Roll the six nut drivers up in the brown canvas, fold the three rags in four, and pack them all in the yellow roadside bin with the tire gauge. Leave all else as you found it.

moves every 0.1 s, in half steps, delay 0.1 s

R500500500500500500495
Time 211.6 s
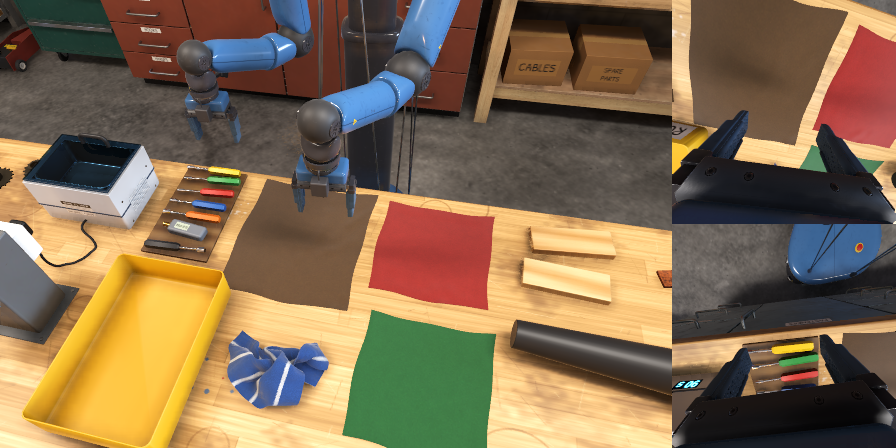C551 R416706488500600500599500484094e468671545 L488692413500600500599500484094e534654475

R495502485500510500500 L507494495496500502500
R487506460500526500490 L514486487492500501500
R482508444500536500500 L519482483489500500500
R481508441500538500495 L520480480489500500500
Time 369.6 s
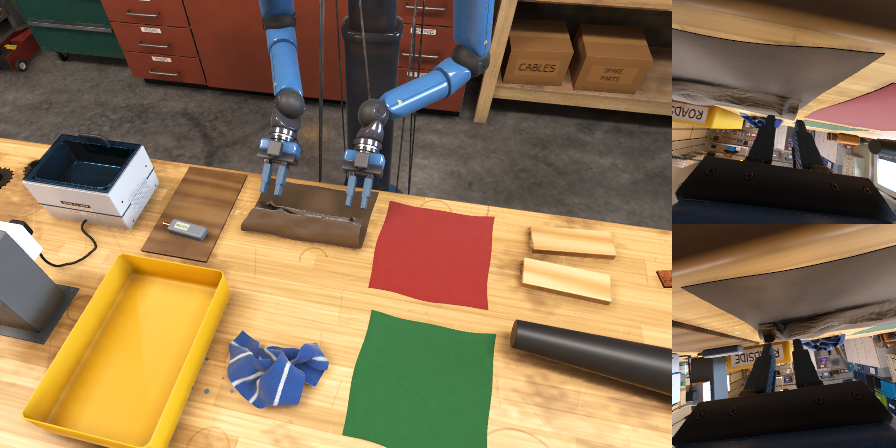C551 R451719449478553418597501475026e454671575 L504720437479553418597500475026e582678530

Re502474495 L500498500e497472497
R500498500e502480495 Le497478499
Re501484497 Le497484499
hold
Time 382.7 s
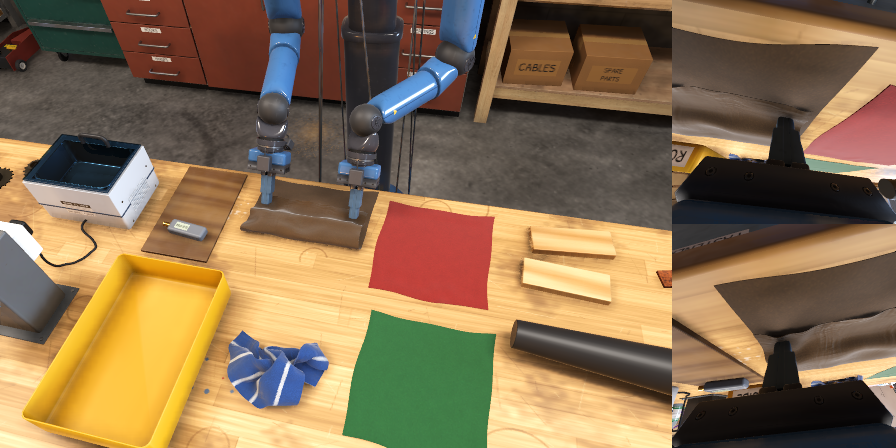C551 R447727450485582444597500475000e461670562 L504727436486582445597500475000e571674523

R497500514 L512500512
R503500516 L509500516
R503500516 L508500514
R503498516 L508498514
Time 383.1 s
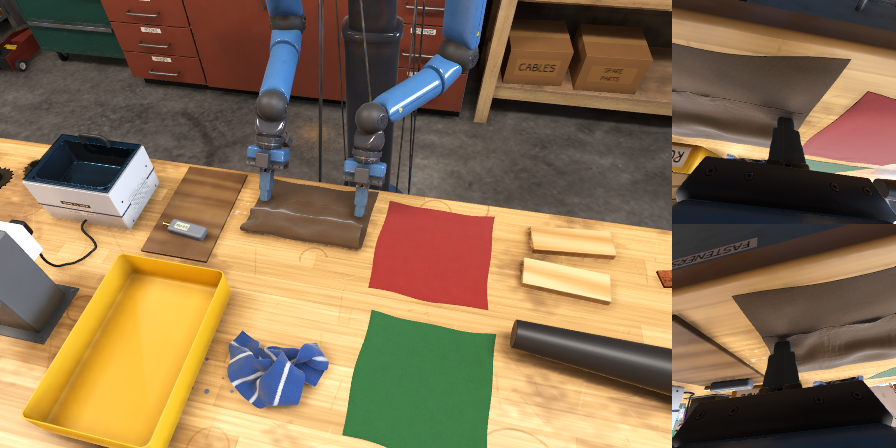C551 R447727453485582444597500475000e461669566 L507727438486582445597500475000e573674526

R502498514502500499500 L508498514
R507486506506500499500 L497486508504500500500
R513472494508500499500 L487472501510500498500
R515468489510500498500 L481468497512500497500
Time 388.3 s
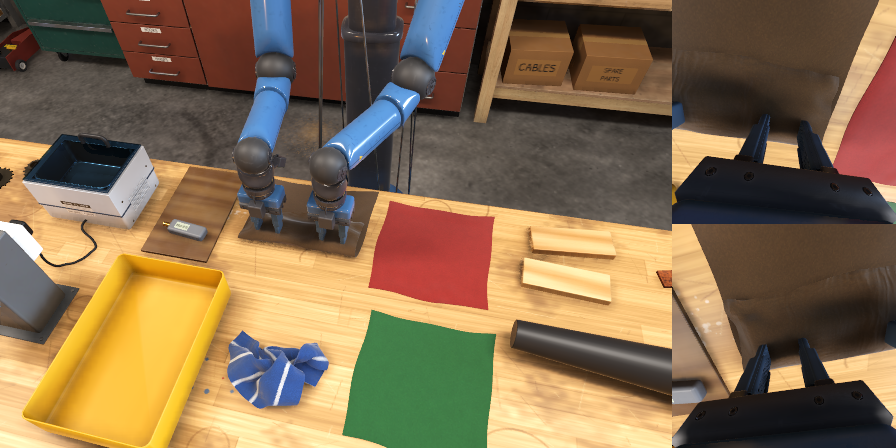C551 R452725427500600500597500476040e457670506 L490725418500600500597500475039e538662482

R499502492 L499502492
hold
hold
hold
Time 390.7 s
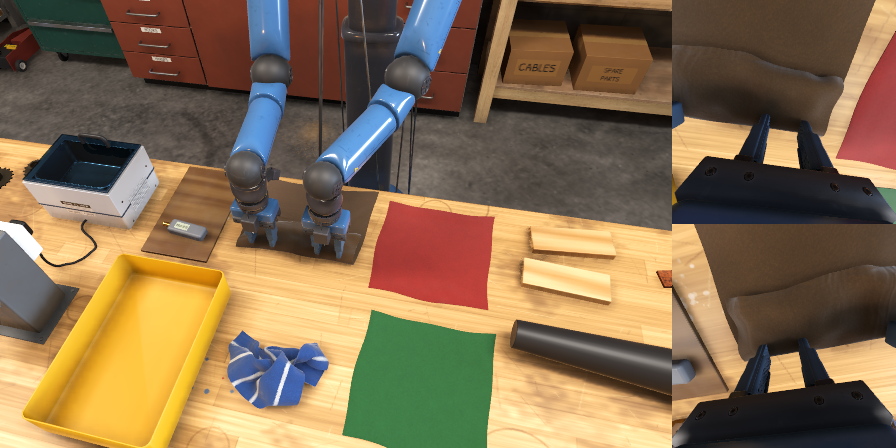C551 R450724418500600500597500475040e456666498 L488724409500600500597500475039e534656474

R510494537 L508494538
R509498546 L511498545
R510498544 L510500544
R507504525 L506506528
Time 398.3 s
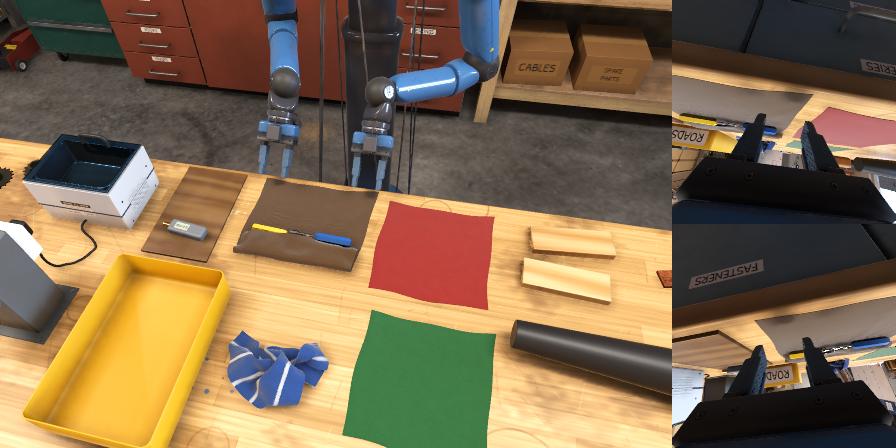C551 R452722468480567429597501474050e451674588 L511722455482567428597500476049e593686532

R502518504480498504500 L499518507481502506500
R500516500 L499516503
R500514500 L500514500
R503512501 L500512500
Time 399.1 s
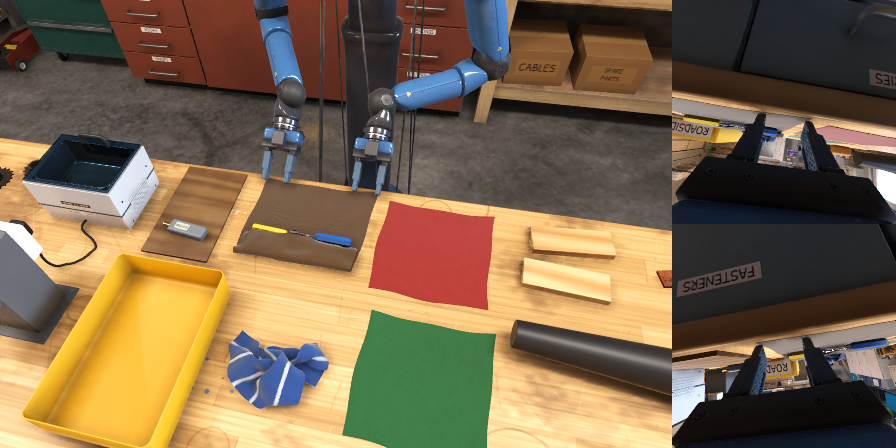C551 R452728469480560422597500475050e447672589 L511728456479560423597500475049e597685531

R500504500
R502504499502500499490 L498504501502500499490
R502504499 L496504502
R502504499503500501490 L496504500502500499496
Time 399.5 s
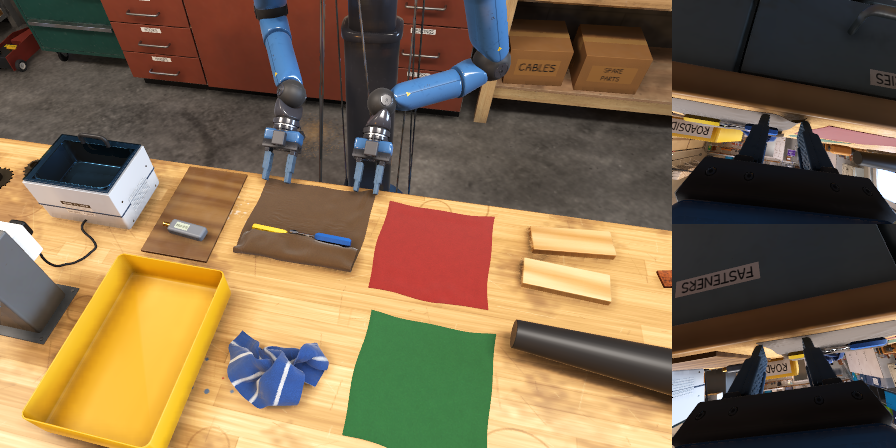C551 R453728468480560422597500475050e447673589 L511728456480560422597500475039e597685531

R504504498 L496504500
R504504498 L496504502502500499495
R504504498500500500490
R504504498500500500490 L498504501502500499496
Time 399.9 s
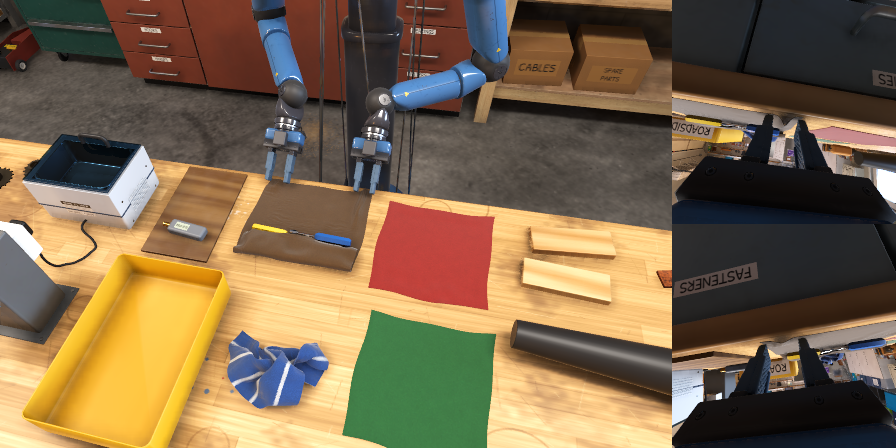C551 R453728468480560422597500475040e445673588 L510728456480560423597500475031e596685530

R502504499503502501490 L496504502
R502504499503500501490 L496504500500500500495
R504504498
R504504500502500499490 L498504501502498499495
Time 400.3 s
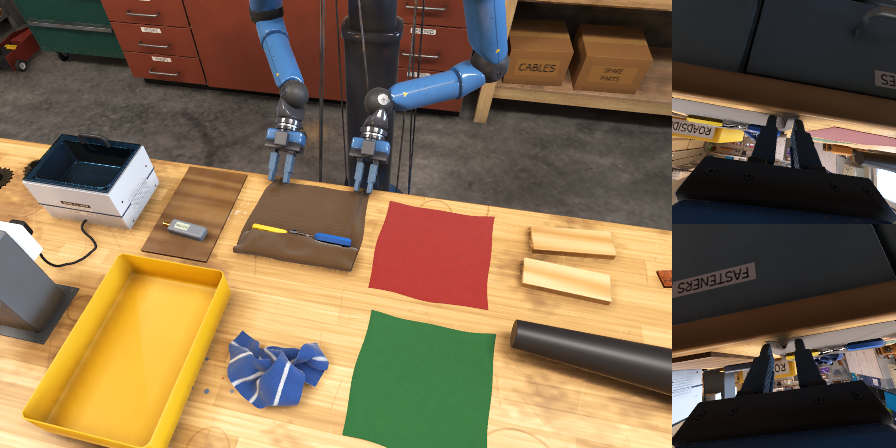C551 R454728468480560422597500475030e443673588 L509728456479559422597500475022e596685530

R504504498502502499490 L496504502
R504504498500502500490 L496504500502500499496
L496504500
R502504499503500501490
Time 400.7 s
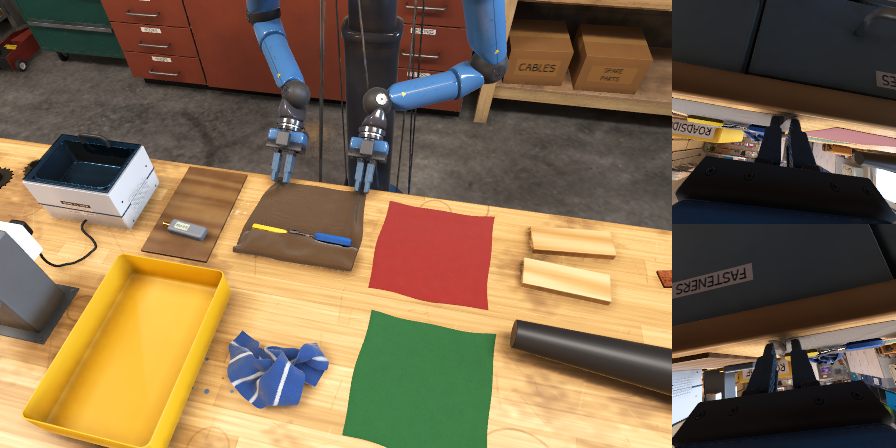C551 R455728468480560422597500474020e441674586 L508728457480560422597500475013e595686529

L498504501
hold
hold
R500504500500500500493 L500504500502500499493
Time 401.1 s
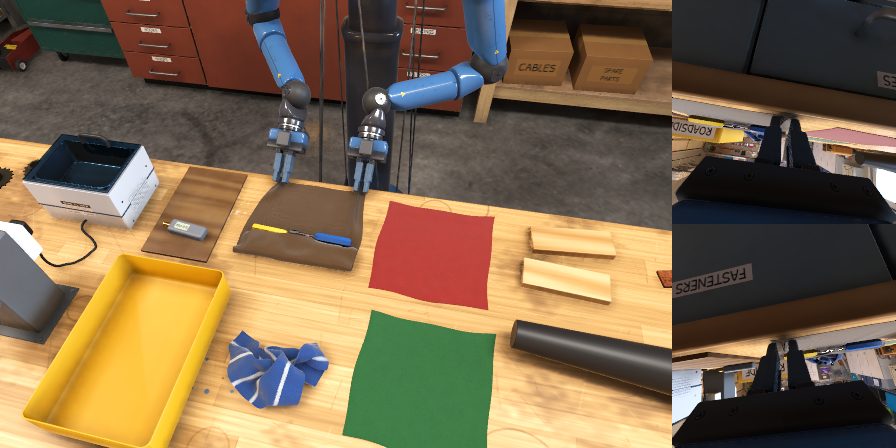C551 R455728468479560423597500475012e441674586 L508728457480560422597500475013e595686529

R498504501500500500494 L502504499502500499493
R498504501502500499500 L502504499502500499493
R498504501502500499495
L502504499502500499495
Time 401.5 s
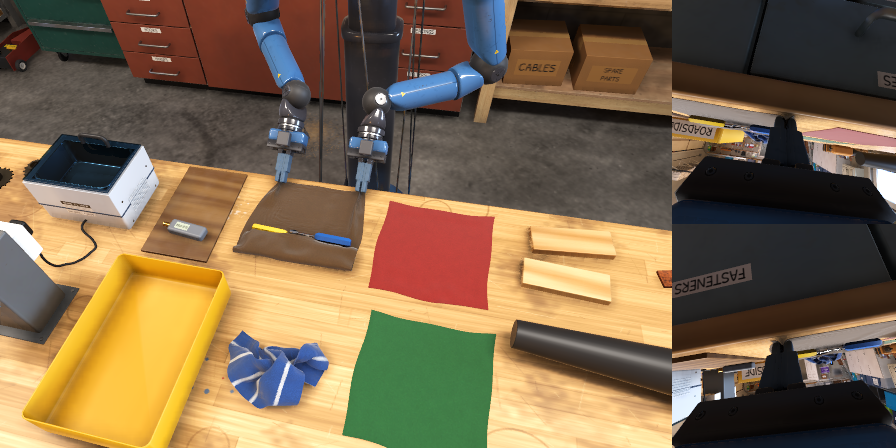C551 R455728468480560422597500475002e441674586 L508728457480560423597500475003e595686529

hold
hold
hold
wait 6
R497482497508502499500 L499480494505500498500
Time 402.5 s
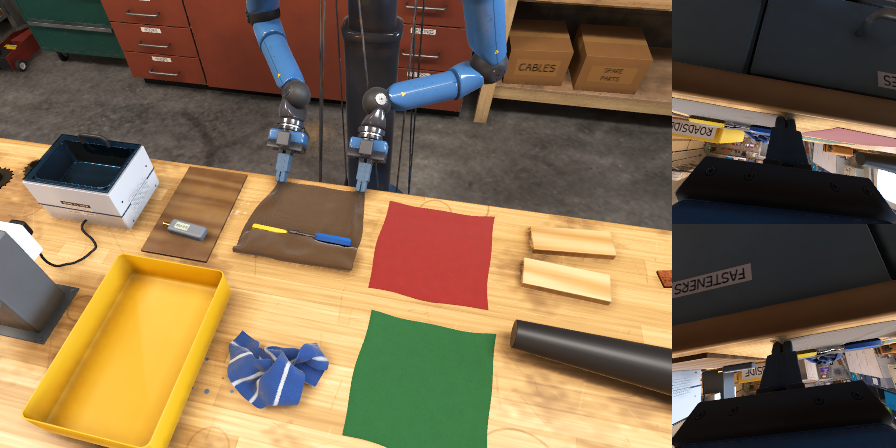C551 R455728468480560422597500475002e441674586 L508728457480560423597500475002e595686529

R498462495514502498500 L499456487512500497500
R496452486514500498500 L496448482514498496500
R495454478512500497500 L495452478514500496500
R493454475512500497500 L494454476514500496500
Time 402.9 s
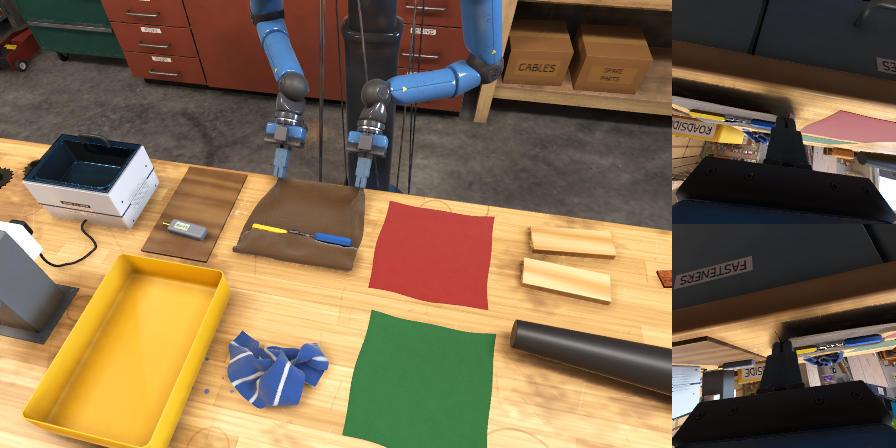C551 R455720466481567428597500475002e448676585 L507719454481567428597500475002e589687530

R493454475514500496500 L496456476514500496500
R492458471514500496500 L493460470514500496500
R491462465514500498500 L493462464514498496500
R489464461514500498500 L491462460514498496500
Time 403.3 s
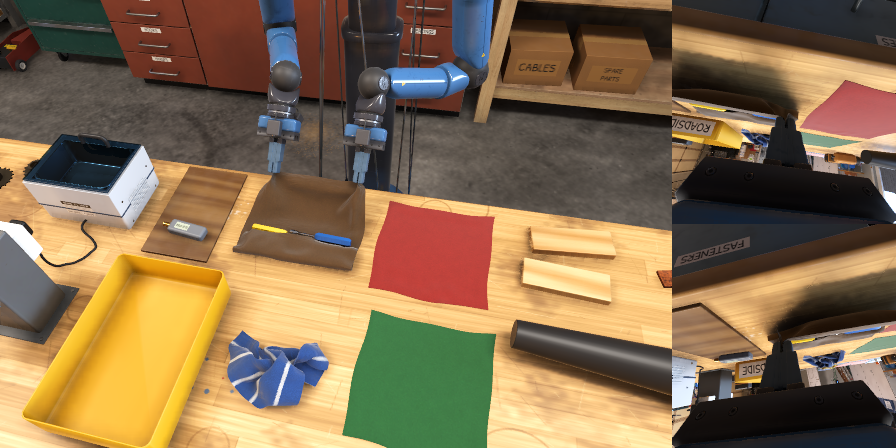C551 R453710460483574435597500475002e456683574 L506710448483574435597501475002e578690527

R489464461514500496500 L491462460512500497500
R490462463514500496500 L492464462511500495500
R490464463514502498500 L493466464513500494500
R489472461513502499500 L491472460514500496500
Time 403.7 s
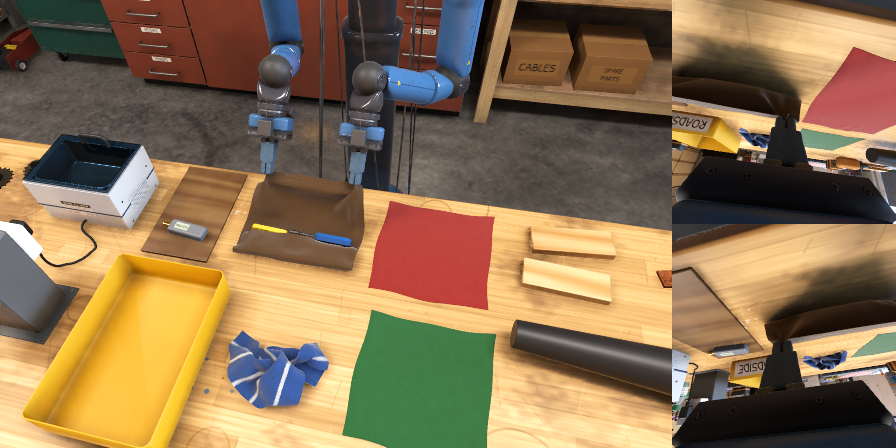C551 R451702451485581443597500475002e459689554 L503701439485581443597500475002e565691518

R489482459512500497500 L490478456512500497500
R490484456512500497500 L490482456512500497500
R490484456512500497500 L490484458512498497500
R490482456512500497500 L490484458512498497500
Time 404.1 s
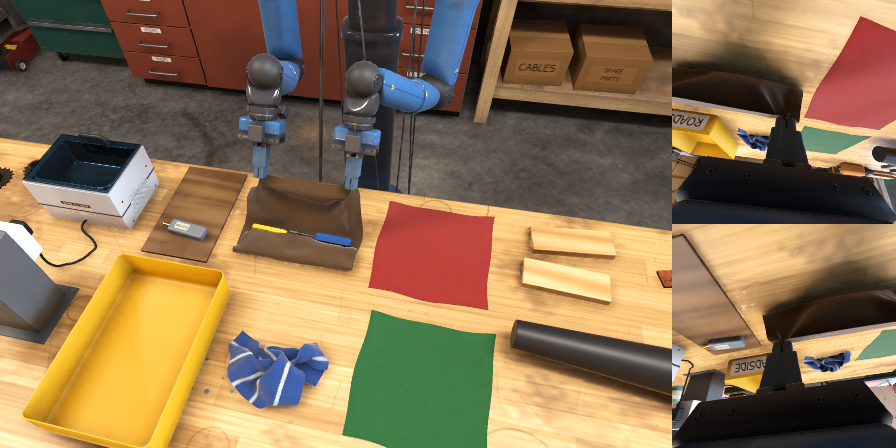C551 R449698442487586451597500475002e459691535 L501697430487586451597501475002e554690506

R488482457512502497500 L490482456512500497500
R489484455513500499500 L491484454509500496500
R488488453511500500500 L490488452509500496500
R487488451510500498500 L489488450512500497500
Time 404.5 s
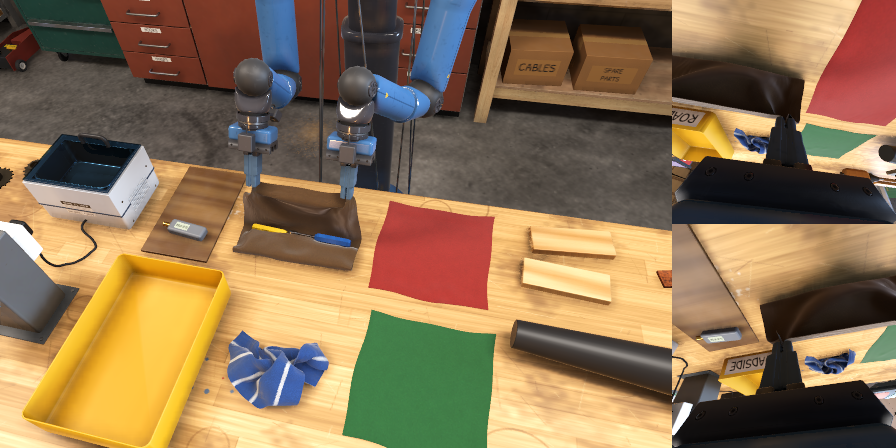C551 R446694432489590459597501475002e458689517 L499694420489590458597500475002e546686494

R489488455510500498500 L489488455510500498500
R492492473 L494492472505500498500
hold
hold
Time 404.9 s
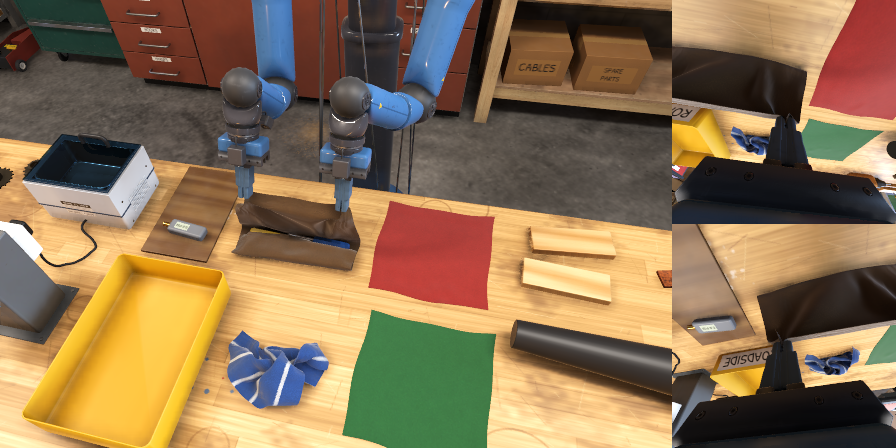C551 R444693424490593464597501475002e456687508 L496692412491593464597500475002e542682486

R500496504500500500500
R501498502
hold
hold
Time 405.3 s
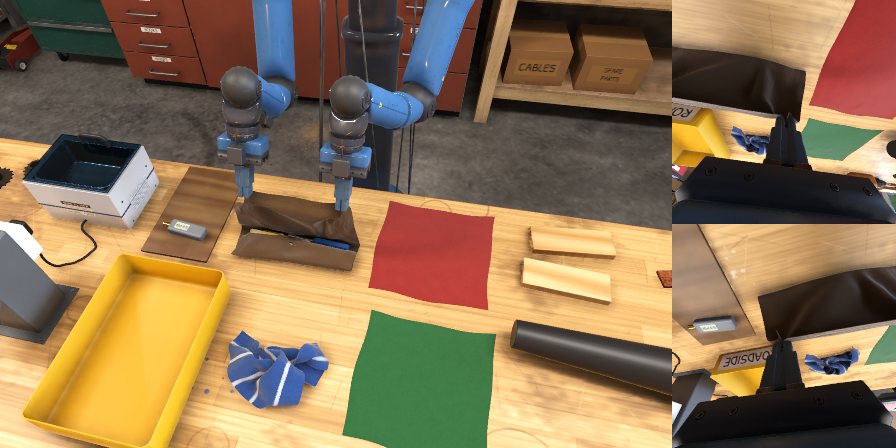C551 R444692424491593464597500475002e456687508 L497691413491593464597500475002e542682487

hold
hold
hold
hold
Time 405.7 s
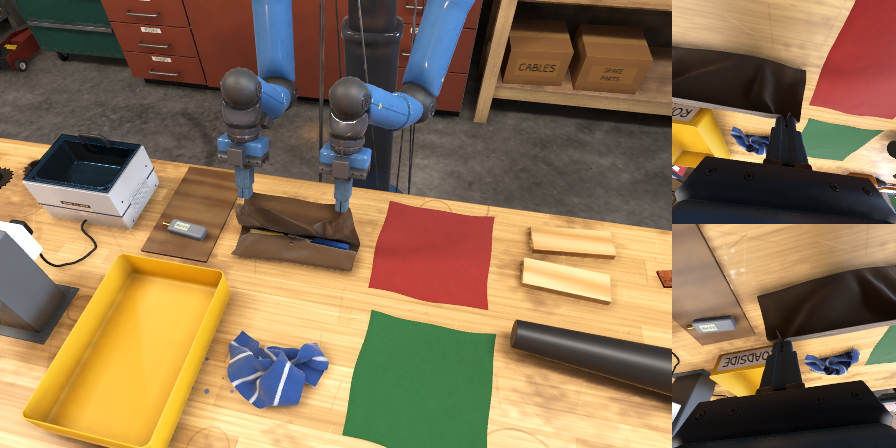C551 R444692424491593464597500475002e456687508 L497692413491593464597500475002e542682487

L500500500
hold
R497502493502500499500 L499504492502500499500
R492512473510500498500 L494512472510500498500
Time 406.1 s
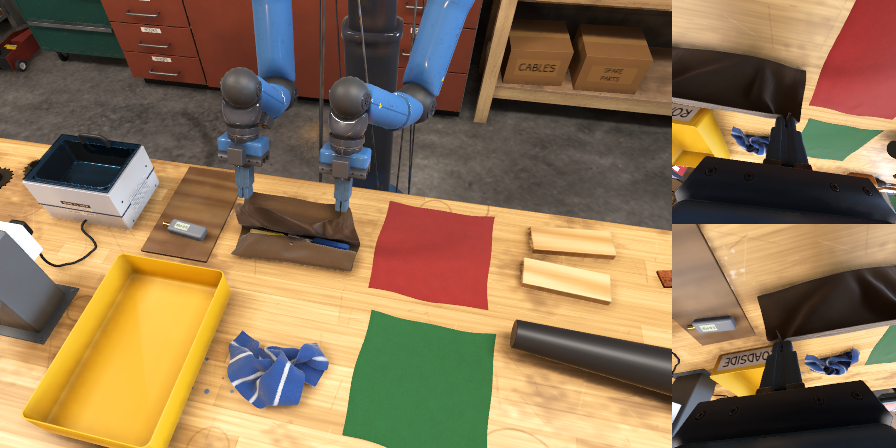C551 R444692424491593465597500475002e456687507 L496692412491593465597500475002e541682486

R489520455518500496500 L489518455518500496500
R487522445520500496500 L487522445520500496500
R486524447520500496500 L487526445520500496500
R488528457518500496500 L489528455517500495500
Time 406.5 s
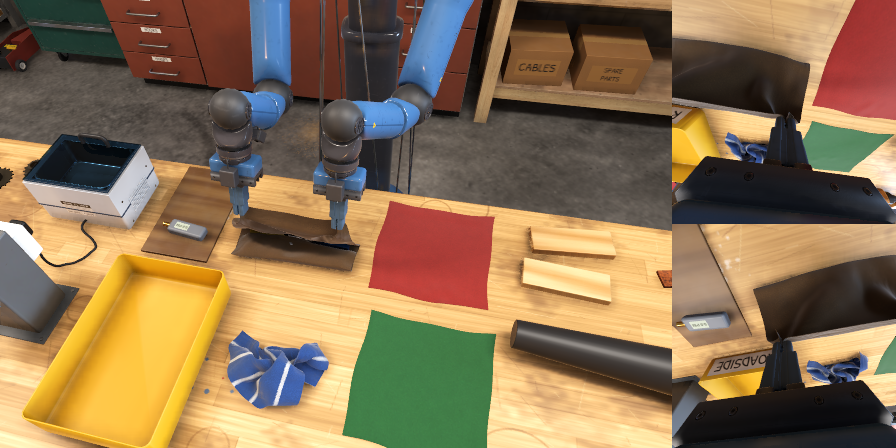C551 R441698413494597479597500475002e454681494 L493697401494597479597501475002e537674474

R491530465518500496500 L493530464515500495500
R492532466518500496500 L493532468514500496500
R492532466518500496500 L492534466514500496500
R491534465518500496500 L491536465515500495500
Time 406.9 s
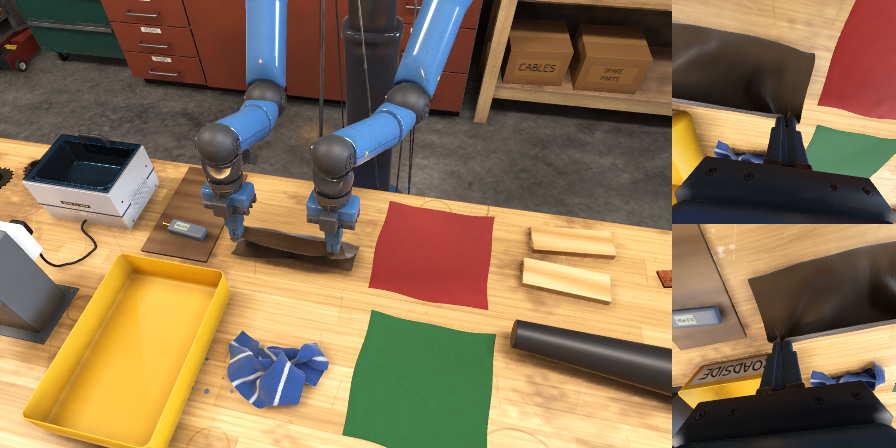C551 R439705405497600493597501475002e452674483 L492704393498600490597500476002e533666465

R492536466519500494500 L492538466514500498500
R492538473522500495500 L494540472513500499500
R494540481522500495500 L496540480510502498500
R495540485522500495500 L495540485507502497500
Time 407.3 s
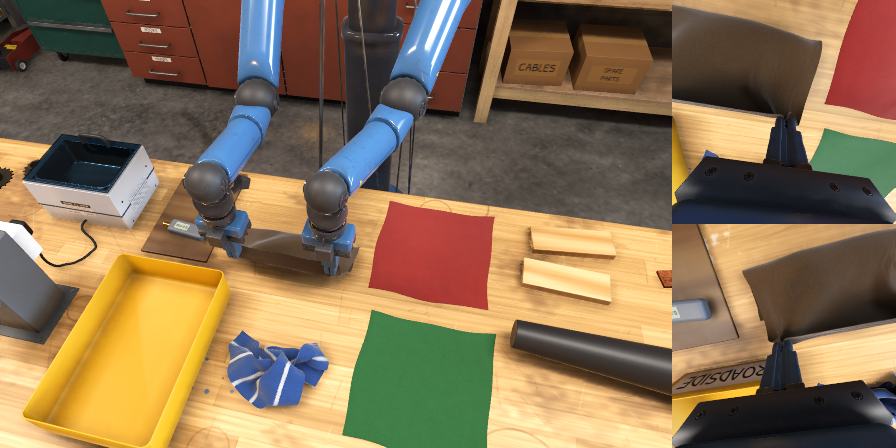C551 R438714399502600509597500476002e449665472 L490713387500600501597500475002e530656456

R496538486520500496500 L496540486505500498500
R499534492514500496500 L499534492504500498500
R498532496508500499500 L500530496502500499500
R499530498504500500500 L500530496502500499500
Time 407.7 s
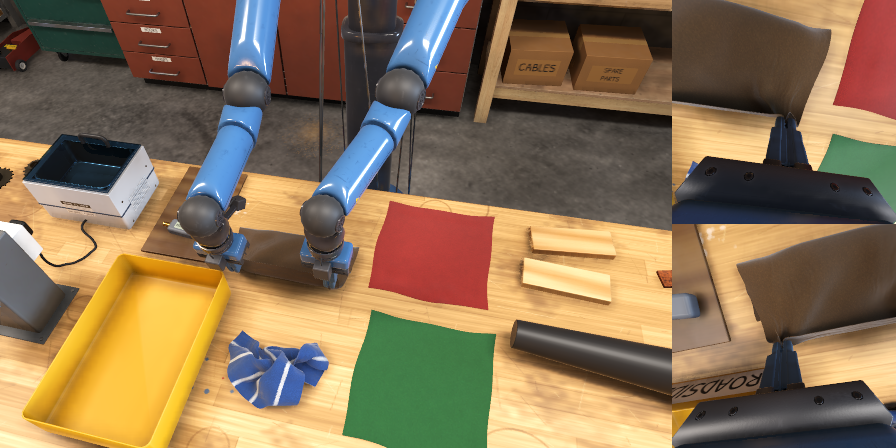C551 R437722397505598521597500475002e447653463 L489721385501600504597500475002e527647451

R499524498 L501526497
R499514498502500499500
L500504500500500500500
hold
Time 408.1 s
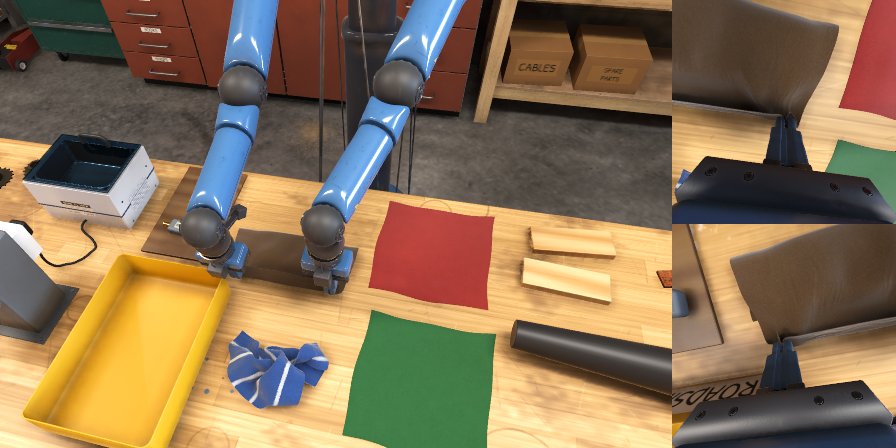C551 R437725396506597522597500475002e447649459 L489725385501600505597500475002e526641448

hold
hold
hold
hold
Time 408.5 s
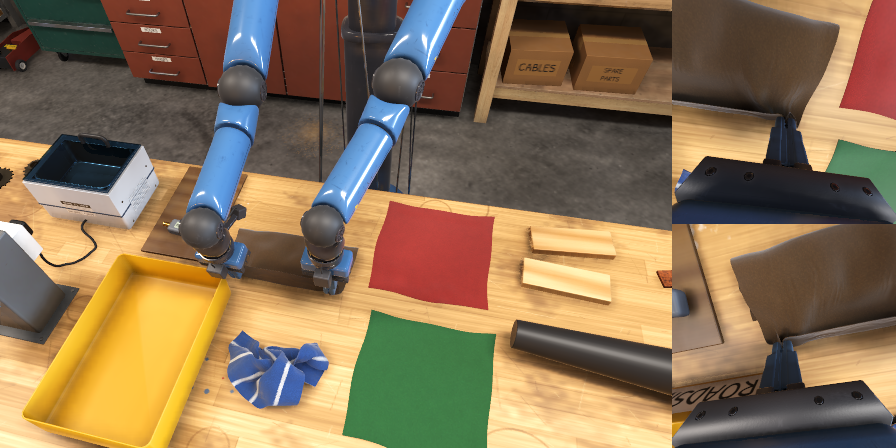C551 R437725396505597522597500475002e447649460 L489725384501600505597500475002e526640447

R498504495491500504500 L499504494492500501500
R498506490483500505511 L498506490486500504511
R499504494485500505500 L499504494488500503500
R499500498490500502524 L501500497494500501524
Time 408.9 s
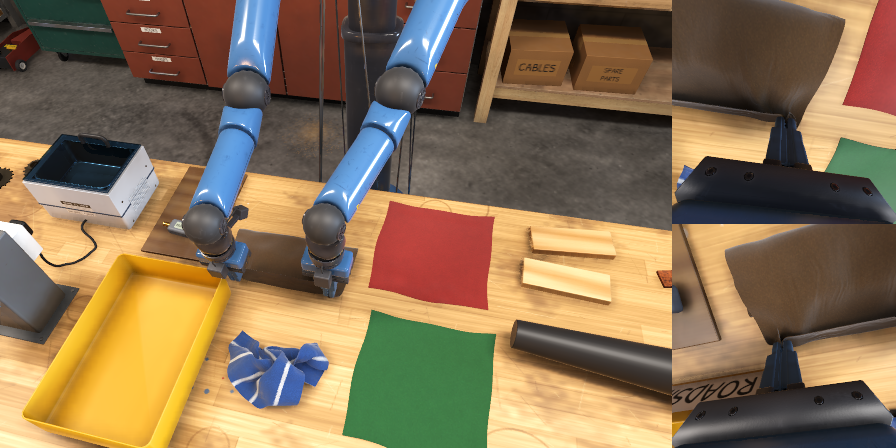C551 R437726395503599514597501475002e448656465 L489726383499600499597500475006e528649452

R499500498 L499502498
R498500496496500502500 L497500497498500501500
hold
hold
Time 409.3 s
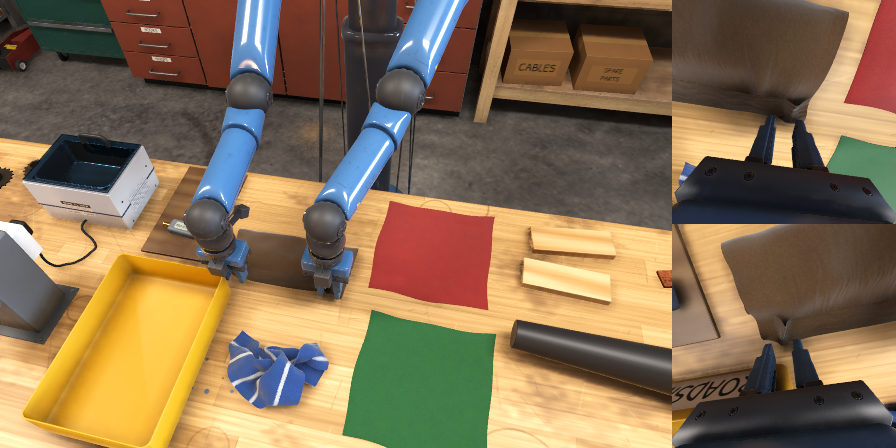C551 R436726394502599511597501475026e448658466 L489726383499600497597500475026e528650452

hold
hold
hold
R500496500499500498507 L500496500500500500507
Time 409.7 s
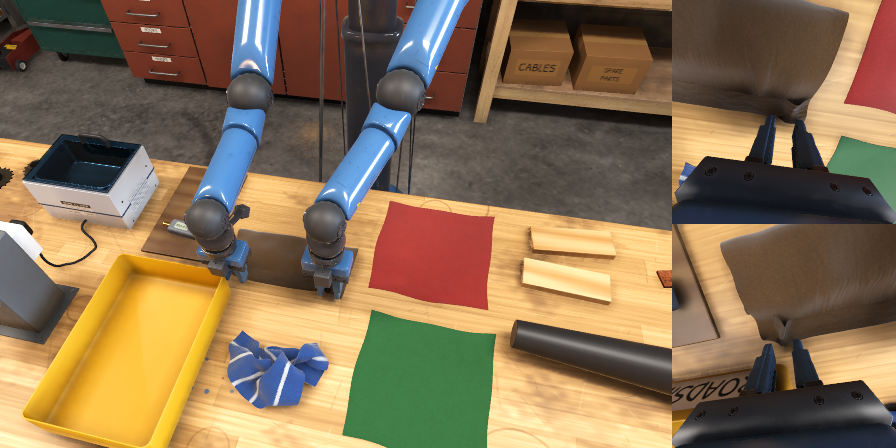C551 R436726394502599511597501475026e448658466 L489726383499600497597500475026e528650452

R501482502497500499500 L500482500498500501500
R502466504495500502514 L500466500498500501514
R502458504493500503500 L502460499497500499500
R504462509494500501500 L500460504
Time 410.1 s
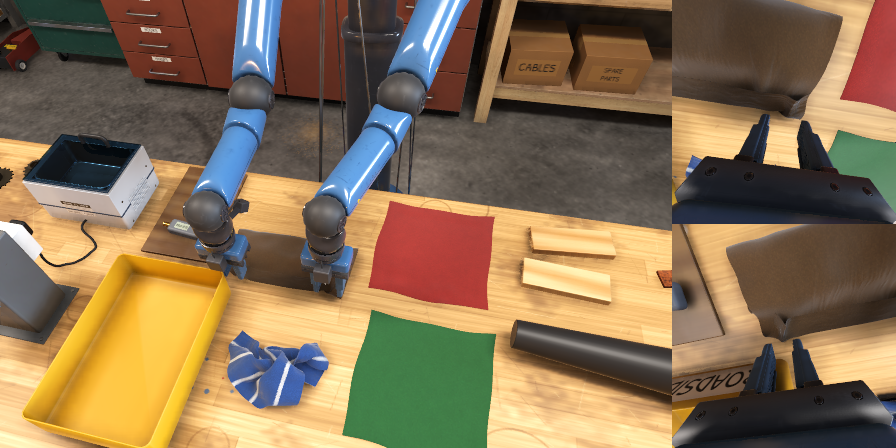C551 R437720394501600507597501475039e449662469 L489720382499600496597500475040e529653454

R519478529494500501500 L495478537502500499500
R534494553495500502500 L491494569504500500500
R542500567495500502500 L489500585506500499500
R542498565494500501500 L490498583507500497500
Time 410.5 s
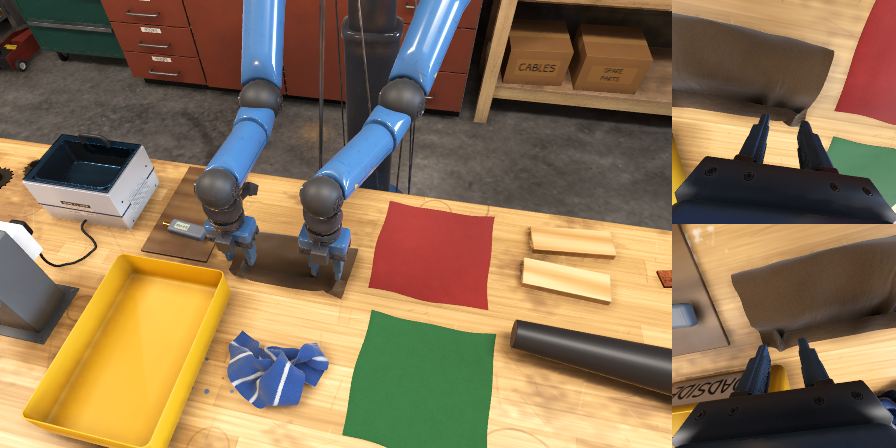C551 R443717404500600502597501475040e453673481 L487717394499600498597500475040e531663463

R525498542 L495498553
L498500516
R501502497
R500504496 L498504496
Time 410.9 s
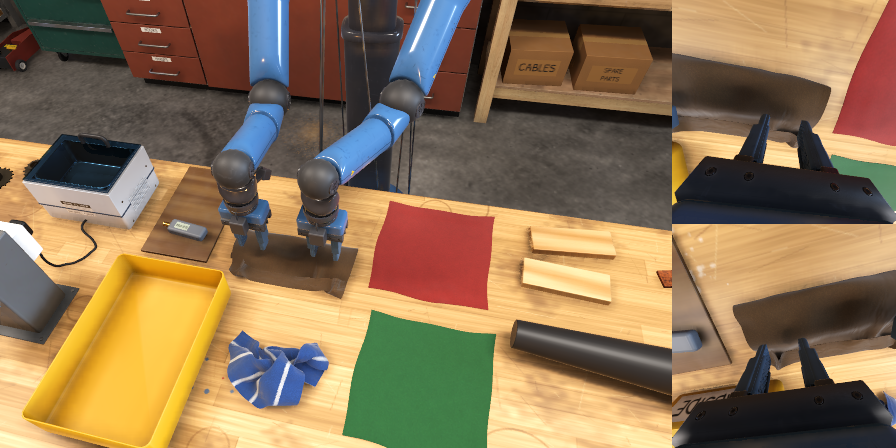C551 R446717409500600500597500475040e454677486 L487717401500600500597500475040e531667467

hold
hold
R504522505 L499520507
R508544508 L496542511
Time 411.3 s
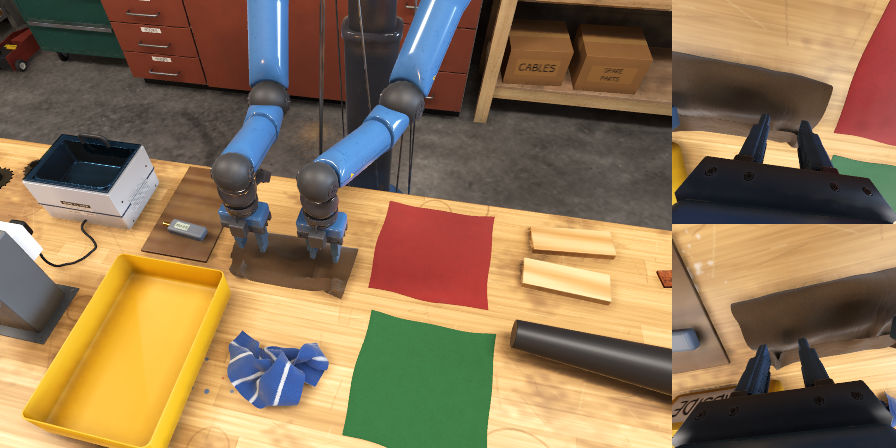C551 R447719409500600500597500475040e454677487 L486719401500600500597500475040e531667467

R505538507 L497538508
R502518499 L498518501
R499508498 L502510499
R501506502 L501508502
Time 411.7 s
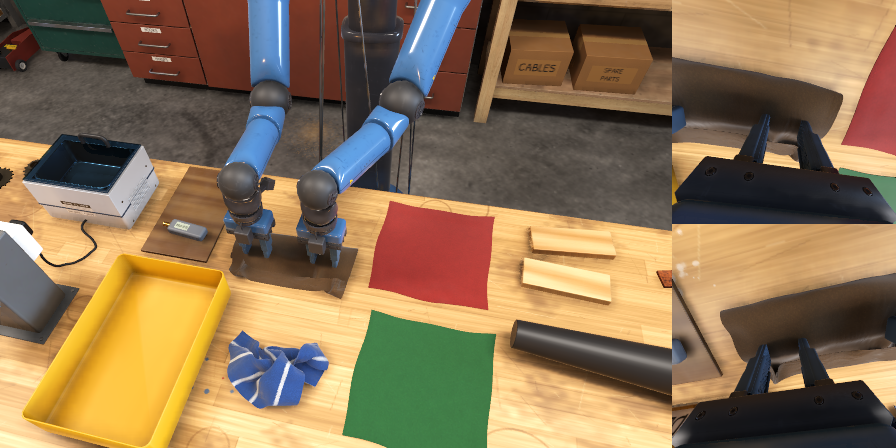C551 R447725410500600501597500475040e455678488 L486725402500600500597500475040e531668468

R503504512 L502504510
R504500520 L504500520
R506500524 L506502524
R505500522 L506502524
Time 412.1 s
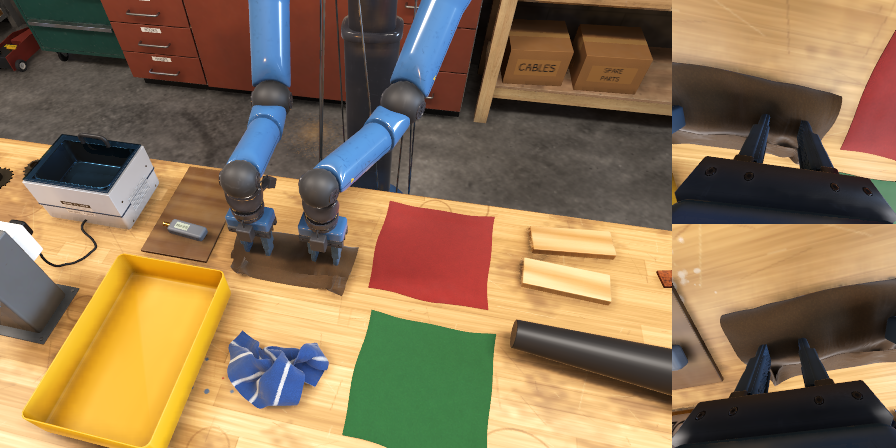C551 R448725413500600500597500475040e455680491 L487725405500600500597500475040e532670471

R505502522 L506502524
R505502522 L506502524
R505500522 L506502524
R503500523 L505502522501500502500
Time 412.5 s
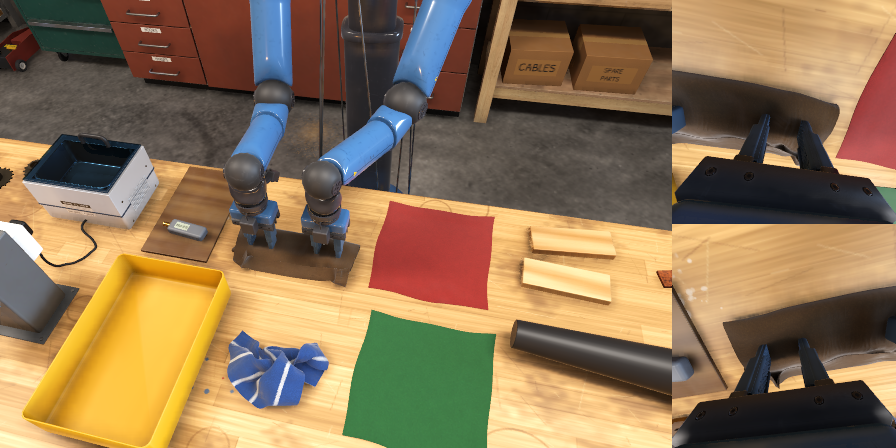C551 R449725418500600500597500475040e456682496 L488725410500600500597500475040e534674475

R503502523 L505502522
R506500524 L506502524
R506500524 L504502524
R505502522 L503502523
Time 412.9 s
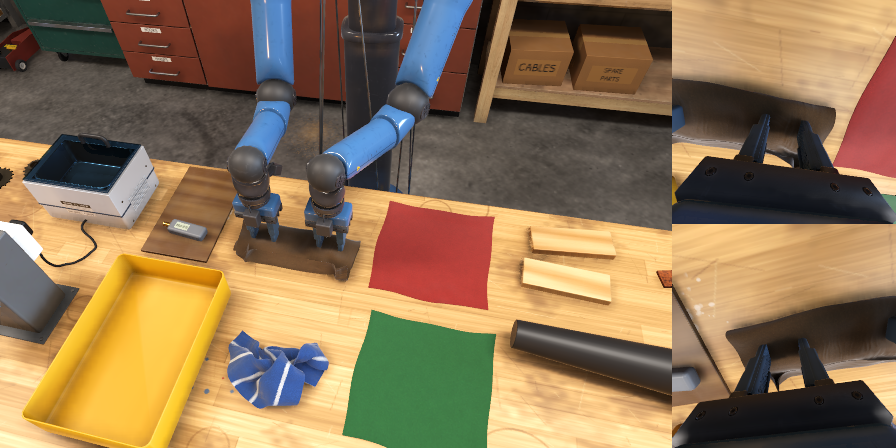C551 R451725423500600500597500475040e457684500 L489725415500600500597500475040e537677479

R503502512 L504502514
hold
hold
hold
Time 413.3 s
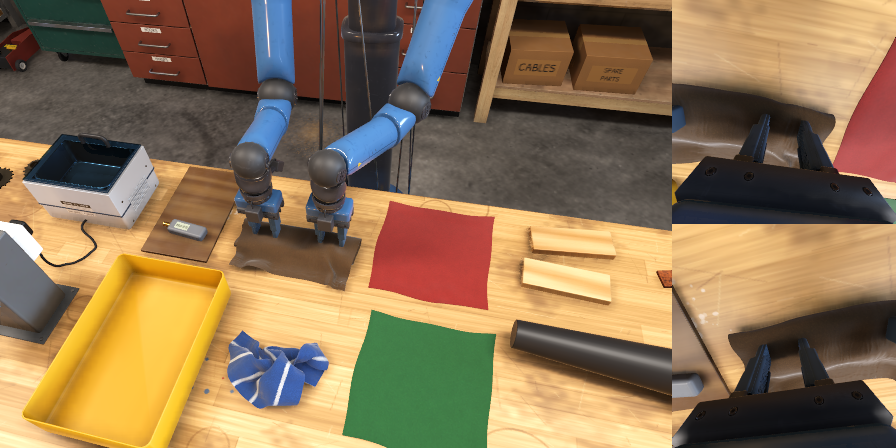C551 R451725424500600501597500475040e457685502 L490725417500600500597500475040e537678480

hold
hold
R502502510 L502502510
R504502518 L504502518
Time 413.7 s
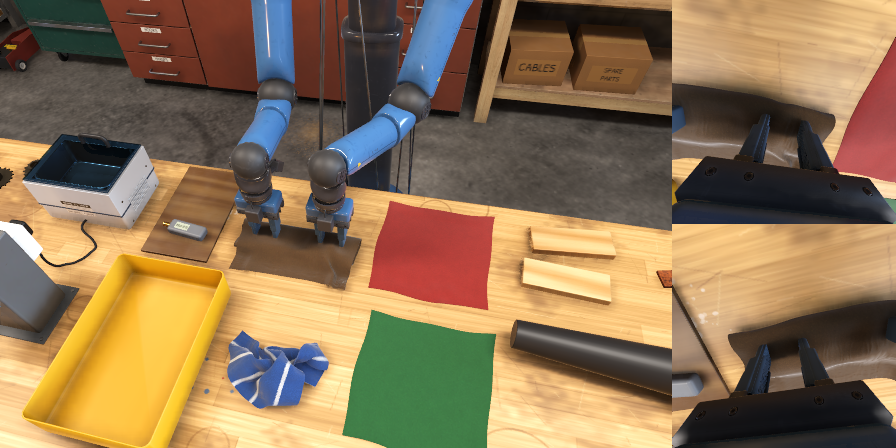C551 R451725425500600501597500475040e457685502 L490725417500600500597500475040e537678481

R506500524 L505502522
R506500524 L506502524
R506502524 L506504524
R505500522 L506504524
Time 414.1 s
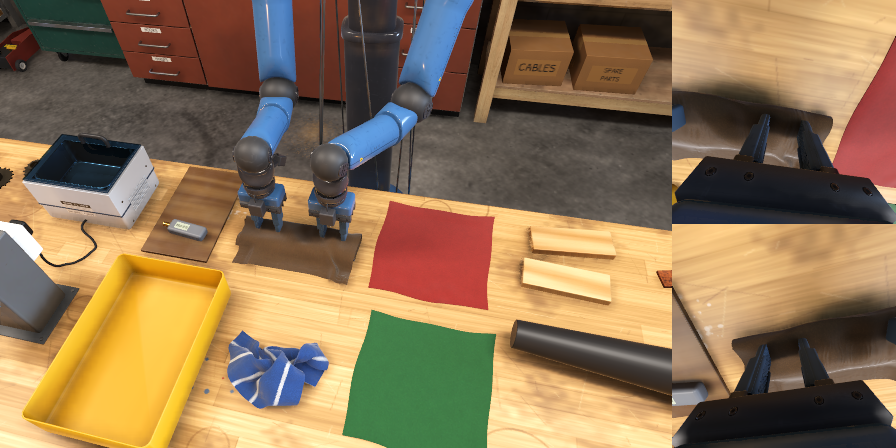C551 R452725430500600500597500475040e457687507 L491725422500600499597500475040e539680485

R505502522 L505502522
R505502522 L505502522
R505500522 L505504522
R505500522 L505504522
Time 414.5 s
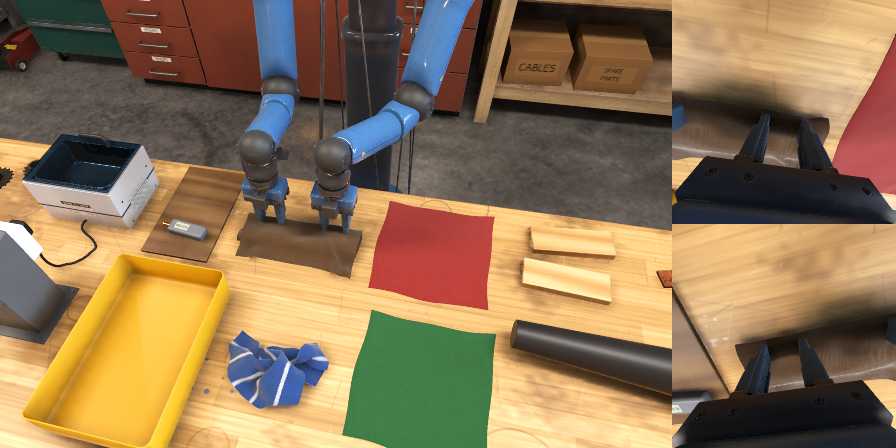C551 R454725435500600500597500475040e458688511 L492725427500600500597500475040e541682488

R505500522 L505502522
R505500522 L504500520
R503494512496500502500 L502496514498500501500
R500488504492500501500 L500490504496500500500
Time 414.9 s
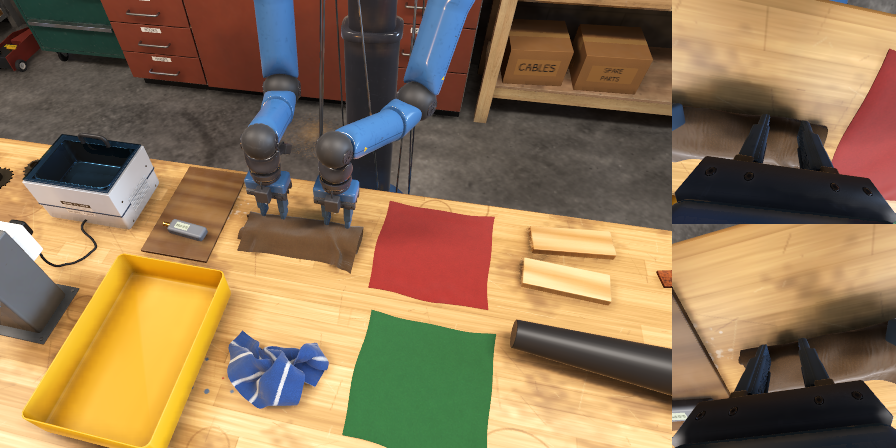C551 R455724439499600499597501475040e458689516 L493725431499600499597500475040e543684491

R500484500490500502500 L500484500494500501500
R498486495493500503500 L500484496495500502500
R493492470500500500500 L493492470498500501500
R488498444505500498500 L486498443504500498500
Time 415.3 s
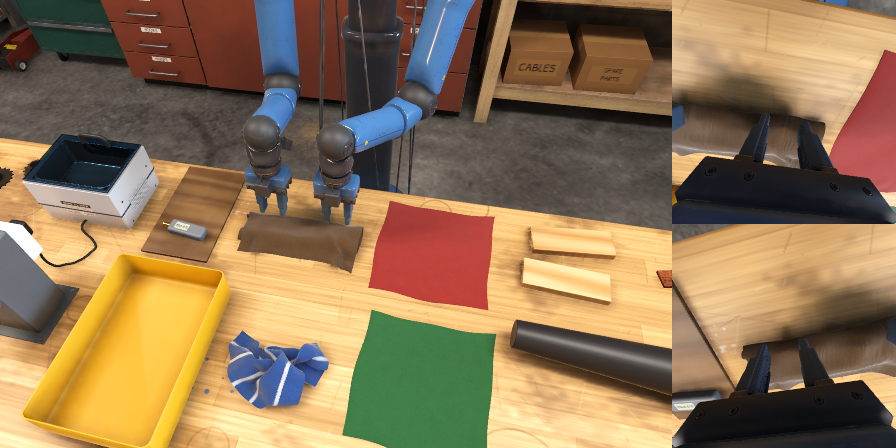C551 R454722437498600495597500475040e458689515 L493722429499600496597500475040e543684490

R483500431508500499500 L482500429508500499500
R482500434508500499500 L484500433506500499500
R489500459 L491500460
R498498490502500499500 L498498490500500500500
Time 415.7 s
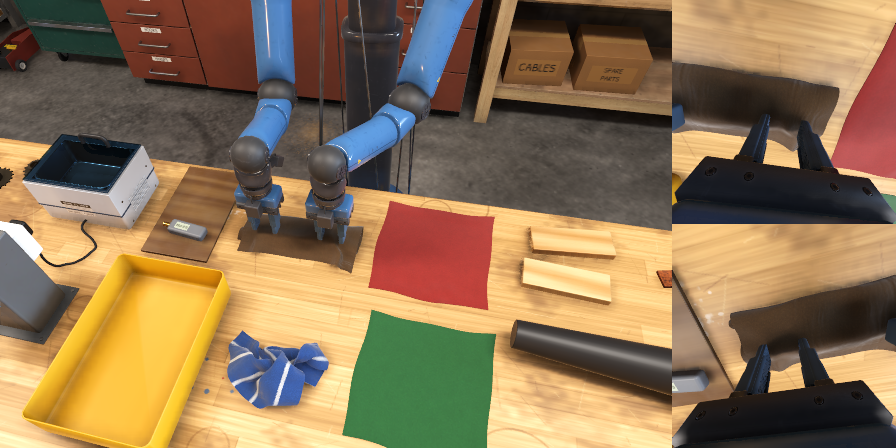C551 R451722423500600500597501475040e457684501 L489722415500600500597500475040e537677479

hold
hold
hold
hold
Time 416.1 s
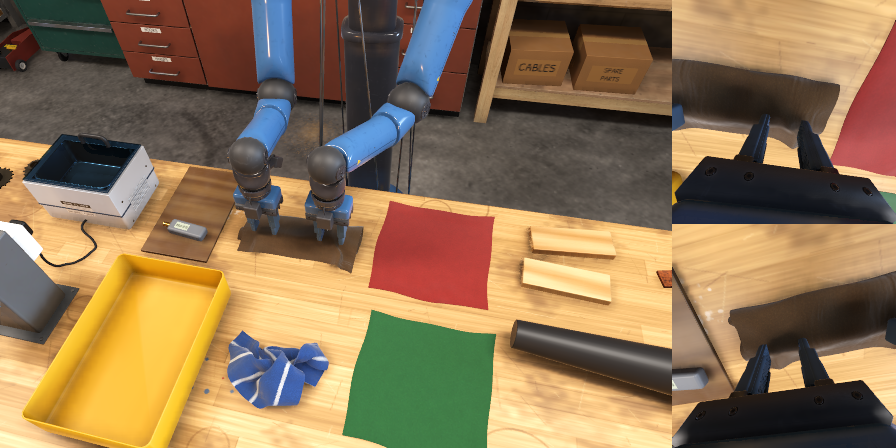C551 R451722424500600500597500475040e457684501 L490722416500600500597500475040e537677479

R500502496 L498502496
R499502494 L498502496
L499500498
hold
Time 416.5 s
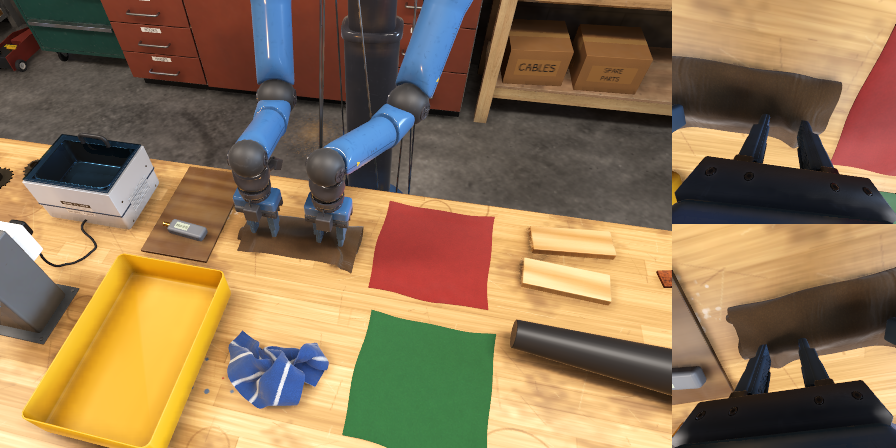C551 R451722423500600501597500475040e457684500 L489722415500600500597500475040e536677479

hold
L500500500
hold
R500490500e501488502 L500488500e499486498
